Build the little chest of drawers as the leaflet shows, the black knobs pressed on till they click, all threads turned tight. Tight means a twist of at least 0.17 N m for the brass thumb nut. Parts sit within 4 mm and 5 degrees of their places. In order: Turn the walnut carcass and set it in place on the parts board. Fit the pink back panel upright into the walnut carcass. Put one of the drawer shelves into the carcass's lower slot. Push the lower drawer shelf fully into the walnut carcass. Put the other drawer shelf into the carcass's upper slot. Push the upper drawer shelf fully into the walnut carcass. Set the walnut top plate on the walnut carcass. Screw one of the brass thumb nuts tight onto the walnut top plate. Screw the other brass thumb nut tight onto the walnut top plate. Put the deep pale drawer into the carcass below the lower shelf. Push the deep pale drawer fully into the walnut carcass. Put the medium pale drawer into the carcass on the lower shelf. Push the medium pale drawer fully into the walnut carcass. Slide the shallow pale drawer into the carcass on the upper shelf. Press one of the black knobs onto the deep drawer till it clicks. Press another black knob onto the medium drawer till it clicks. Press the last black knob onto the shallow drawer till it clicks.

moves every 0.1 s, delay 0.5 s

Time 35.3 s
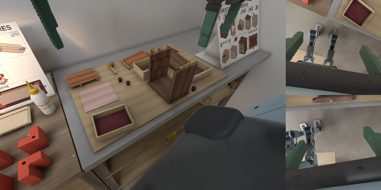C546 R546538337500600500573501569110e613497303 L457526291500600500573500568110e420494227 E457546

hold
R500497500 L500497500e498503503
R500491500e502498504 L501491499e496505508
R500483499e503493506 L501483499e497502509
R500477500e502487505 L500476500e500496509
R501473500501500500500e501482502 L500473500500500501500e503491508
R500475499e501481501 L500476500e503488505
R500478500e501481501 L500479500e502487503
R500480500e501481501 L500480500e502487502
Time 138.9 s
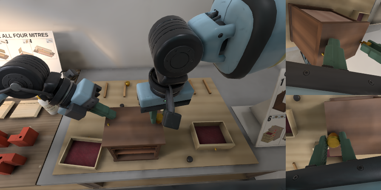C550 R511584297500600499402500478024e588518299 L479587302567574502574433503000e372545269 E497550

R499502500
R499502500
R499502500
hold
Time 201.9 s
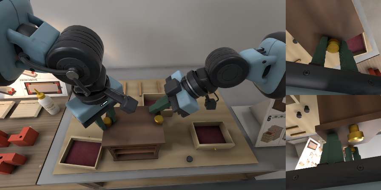C550 R506586306432573497506500400000e617533287 L475587296500600499426499433024e405503283 E497550

L500501501500560500500
L500501501499560500500
L500501501499559500500e497510503
L500501501499559500500
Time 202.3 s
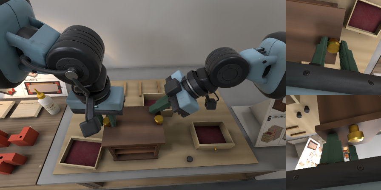C550 R506586306432573497506501400000e617533288 L475587296500600499401500516024e402510285 E497550

L500501501500559500500
L500501501499559500500e499510503
L500501500499559500500
L500501500499559500500
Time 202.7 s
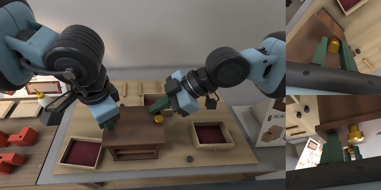C550 R506586306432573497506501400000e617533287 L475587296499600500451500587024e401516287 E497550

L500501500499559500500e498509502
L500501500499560500500
L500501500499560500500e499509502
L500501500499559500500
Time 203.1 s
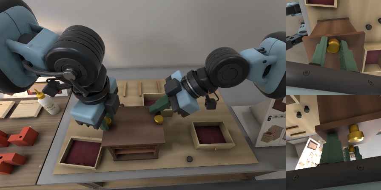C550 R506586306432573497506501400000e617533287 L475587296499600500538500593024e400520288 E497550

L500501500499559500500e500508502
L499501500499559500500
L499501500499559500500e499507501
L499501500499559500500
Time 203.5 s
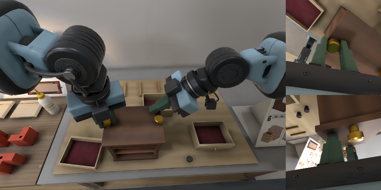C550 R506586306432573496506500400000e617533287 L475587296499600500596500528024e399524289 E497550

L499501500500556500500
L499501500500535500500
L499501500500512501500
hold
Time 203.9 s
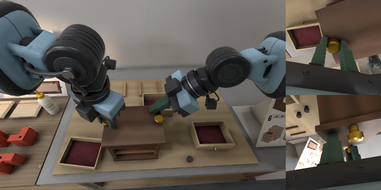C550 R506586306432573497506501400000e617533287 L475587296500600500582500443024e398528290 E497550

hold
L500500501500500500500
hold
hold
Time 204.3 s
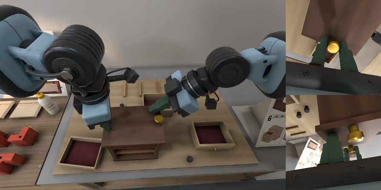C550 R506586306432573497506501400000e617533287 L475587296500600500525500403024e398531290 E497550

hold
L499500500499475500511
L499501500499450500500
L499501500500442501500e500492499
L500500501500442500500
L500500501500442500500e500491498
L500500502500441500500
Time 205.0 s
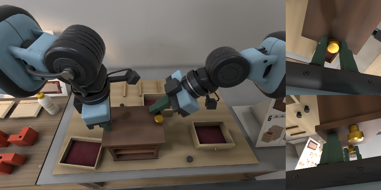C550 R506586306432573497506501400000e617533287 L475587296500600500520500402024e398531291 E497550

L500500501500441500500e502491498
L500501501500442500500
L500500501500442500500e502491498
L500501501500441500500
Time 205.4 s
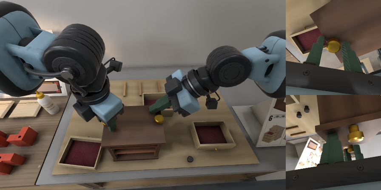C550 R506585306432573497506501400000e617533287 L475586295500600500584500446035e398528290 E497550

L501500501501441500500e502490498
L500500501500442500500e501489497
L500500501500442500500
L500501501500442500500e502489497
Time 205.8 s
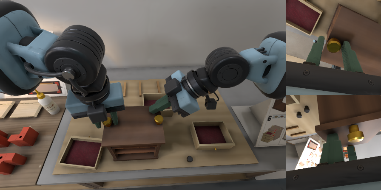C550 R506586306432573497506501400000e617533287 L475587296500600500595500531035e399525289 E497550

L501500501500442500500
L500500501500442500500
L500501501501442500500e503487496
L500500501501442500500
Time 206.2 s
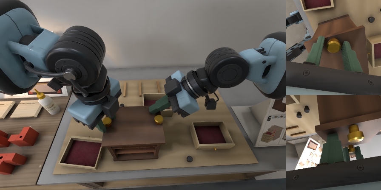C550 R506586306432573497506501400000e617533287 L475587296500600500536501593035e399521288 E497550

L501500501500441500500
L500500501500441500500e504488496
L500500501500442500500
L500501501500442500500e505486495
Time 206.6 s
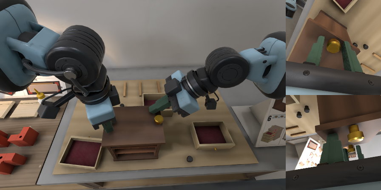C550 R506586306432573497506501400000e617533287 L475587296500600499451501587035e400517287 E497550

L500501501500442500500
L500500501500450500486
L500500501500490500500
L500500501500533500500e498507503
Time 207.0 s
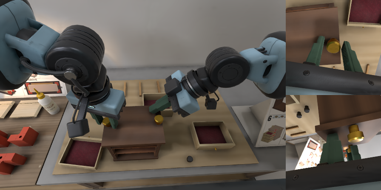C550 R506586306432573497506501400000e617533287 L475587295500600500401500517035e402511285 E497550

L500500501499554500500
L500500501499558500500
L500500501500557500500e496512504
L500500501500558500500
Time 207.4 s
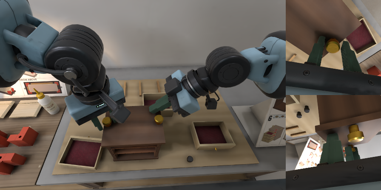C550 R506586306432573497506501400000e617533287 L475587295500600500421500438025e404505283 E497550

L500500501500557500500
L500500501500557500500e497511503
L500500501500557500500
L500500501499557500500e499510503
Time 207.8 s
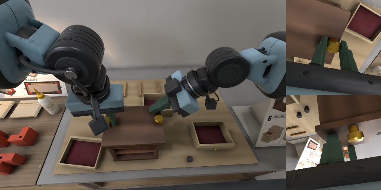C550 R506586306432573497506501400000e617533287 L475587295500600499400500499024e402511285 E497550

L500500501499558500500
L500500501499558500500e497508502
L500500500499557500500
L500500500499557500500
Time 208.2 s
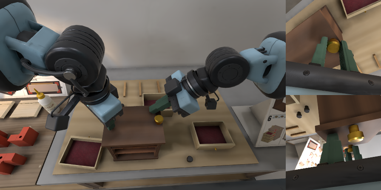C550 R506586306432573497506501400000e617533287 L475587295500600500435500576024e401516287 E497550

L500500500499558500500e498509502
L500500500499558500500
L500500500499558500500
L500500500499553500500e499508502
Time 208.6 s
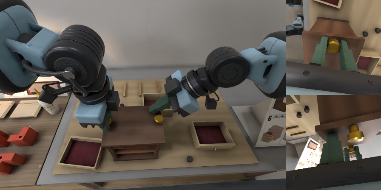C550 R506586306432573497506501400000e617533287 L475587296499600500516500599024e400520288 E497550

L500500500500533500500
L500501501500512500500
hold
hold
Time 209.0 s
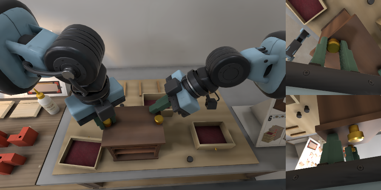C550 R506586306432573497506501400000e617533287 L475587296500600500586500551024e399524289 E497550

L500501501500523500504
L499501501500545500500e500506501
L500501501499554500500
L500501501499554501500e500506502
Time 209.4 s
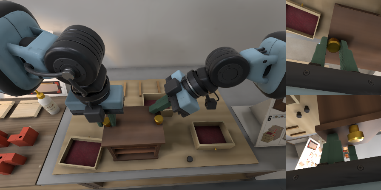C550 R506586306432573497506501400000e617533287 L475587296500600500600500503024e399527290 E497550

L500501501500554500500
L500501501500551500500
L500501500500532500500e499501500
L500501501500512500500
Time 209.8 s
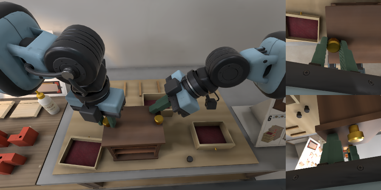C550 R506586306432573497506501400000e617533287 L475587296500600500596500471024e398528290 E497550

hold
hold
L500501501500500500510
L500501501500500500506
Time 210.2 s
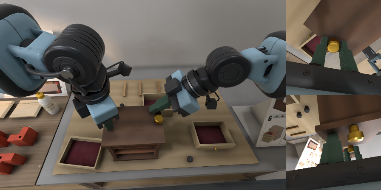C550 R506586306432573497506501400000e617533287 L475586295500600500546500411024e398531290 E497550

hold
L500500501
L500500501500497500505
L500500501500481500500
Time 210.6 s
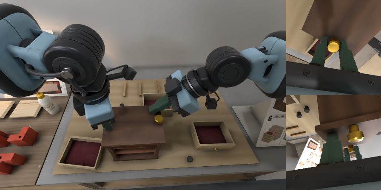C550 R506586306432573497506501400000e617533287 L475586295500600500537500407024e398530290 E497550

L500500501500464500500
L500500501500455500500
L501500501500454500500e500493499
L501500501500454500500
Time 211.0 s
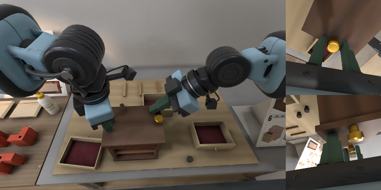C550 R506586306432573497506501400000e617533287 L475587295500600500537500407030e398530290 E497550

L500500501500461500480
L500500501500496500500e498497499
L500501501499533500500e498502500
L500501501499551500500
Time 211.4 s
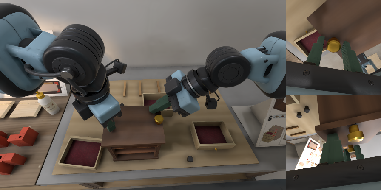C550 R506586306432573497506501400000e617533287 L475586295500600500574500433035e398529290 E497550

L500501501500554500500
L500501501500555500500e499506501
L500501501499551500500
L500501501499532500500
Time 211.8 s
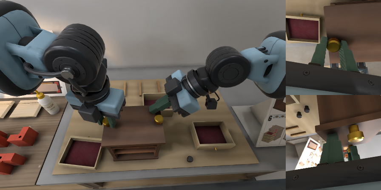C550 R506586306432573497506501400000e617533287 L475586295500600500595500470024e399527290 E497550

L500501501500513500500
hold
hold
R501495500499500499500 L500500501500500500520
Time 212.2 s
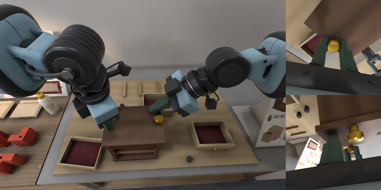C550 R506586306432573497506501400000e617533287 L475587296500600500547500412024e398530290 E497550

R500479500500500500500 L500498501
R499463501 L501484500
R499461500 L500470499
R499474500 L500477499
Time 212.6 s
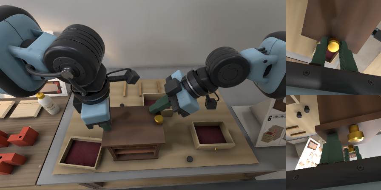C550 R506586306432573497506501400000e617533287 L475587296500600500520500402024e398532291 E497550

hold
hold
hold
hold
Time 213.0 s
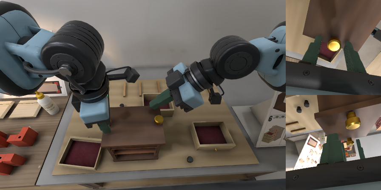C550 R506577305432573497506501400000e617530285 L475584295500600500520500402044e398530290 E497550

hold
B496500500
B485499500
B471497500
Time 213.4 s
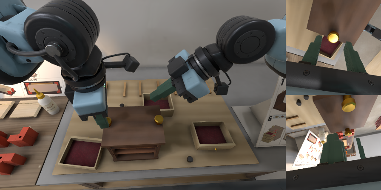C550 R506571306432574497506501400000e617527285 L475578295500600500520500402044e398527289 E497550

B457496499
B447495499
B443495500
B445495500
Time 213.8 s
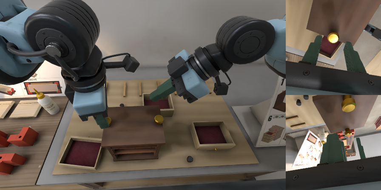C550 R506571306432573497506501400000e617527285 L475578295500600500520500402044e399527289 E497550

B452496499
B462496499
B476497500
hold
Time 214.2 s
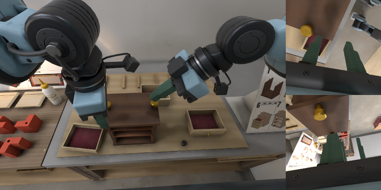C550 R505571306432573496506501400000e617527285 L475578295500600500520500402044e398527289 E497550

hold
hold
hold
hold
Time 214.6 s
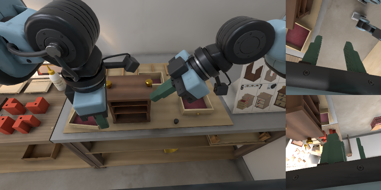C550 R506571306432573497506501400000e617528286 L475578296500600500520500402044e398528290 E497550

hold
hold
hold
hold
